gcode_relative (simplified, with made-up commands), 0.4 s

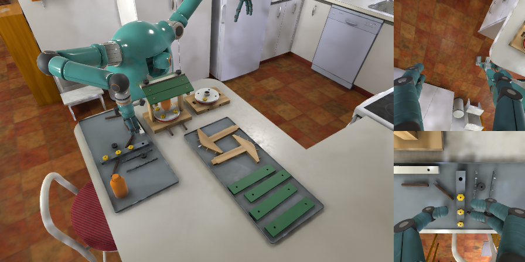R 388 -426 130, -1 0 -100, 96 -28 -1, 36, tips 0 -27 129, 12 26 131, -12 26 130. L 336 518 340, 0 0 -100, 0 -100 0, 126, tips 0 75 145, 12 -74 147, -12 -74 147. Base. Camera 1116 -854 874, -46 56 -69, 77 64 0

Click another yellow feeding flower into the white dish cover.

T1 G91 G1 X-3.4 Y-18.9 Z-65.9 A0.1 B-0.1 C-2.3 S36.2
